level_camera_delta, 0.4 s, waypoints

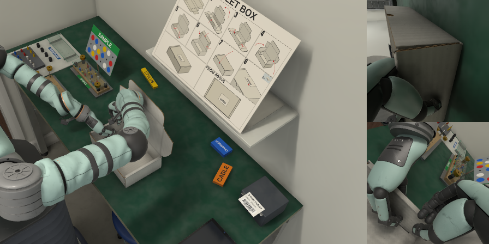R -177 1139 961, 4 100 -2, -59 4 80, 8, tips 13 27 104, 18 47 104, 4 49 103. L -207 1189 956, 53 72 44, -63 0 77, 5, tips 13 -32 103, 18 -49 105, 4 -50 106. Base. Camera 1216, 5 76 65, 100 -6 0

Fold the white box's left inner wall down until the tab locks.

R501509499499500499506t500500500i501509503m500503503 L501501500500500500495t502495499i499504499m500503499 B500500500
